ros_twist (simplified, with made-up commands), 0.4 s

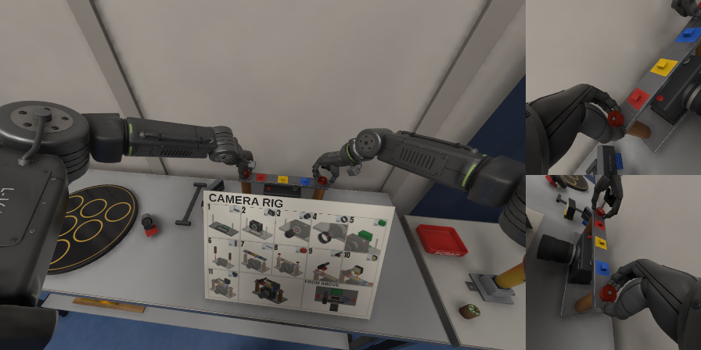R 627 -132 950, -2 -2 -100, 57 82 -3, 26, tips 12 21 104, 20 60 105, 5 59 105, -8 34 54, -18 33 50. L 625 121 949, -2 1 -100, -97 24 2, 26, tips 13 -21 104, 21 -59 106, 5 -61 106, -9 -34 54, -18 -33 49. Base. Camera 137 8 1428, 71 8 -70, 11 -99 0

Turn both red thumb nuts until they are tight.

right_twist: {linear: {x: -0.003, y: 0.001, z: 0.000}, angular: {x: 0.02, y: -0.01, z: 0.45}}
right_gripper: {position: 0.009}
right_thumb: {thumb_x: 0.000, thumb_y: 0.006, thumb_z: -0.002}
right_index: {index_x: -0.002, index_y: -0.003, index_z: -0.001}
right_middle: {middle_x: 0.000, middle_y: -0.004, middle_z: -0.002}
right_ring: {ring_x: 0.000, ring_y: 0.000, ring_z: 0.000}
right_little: {little_x: 0.000, little_y: 0.000, little_z: 0.000}
left_twist: {linear: {x: 0.001, y: -0.001, z: 0.000}, angular: {x: 0.00, y: -0.01, z: 0.46}}
left_gripper: {position: 0.009}
left_thumb: {thumb_x: 0.000, thumb_y: -0.007, thumb_z: 0.000}
left_index: {index_x: -0.002, index_y: 0.006, index_z: -0.002}
left_middle: {middle_x: 0.000, middle_y: 0.000, middle_z: -0.002}
left_ring: {ring_x: 0.000, ring_y: 0.000, ring_z: 0.000}
left_little: {little_x: 0.000, little_y: 0.000, little_z: 0.000}
cmd_vel: {linear: {x: 0.000, y: 0.000}, angular: {z: 0.000}}
